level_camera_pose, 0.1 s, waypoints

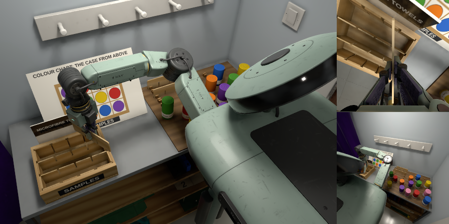R -262 770 609, 2 100 1, 56 -2 83, 3. Base. Camera 1709, 2 73 69, 100 -2 0
R434693402502600501556498583003 B500500500

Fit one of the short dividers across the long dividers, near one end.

R415696389500600501578499563000
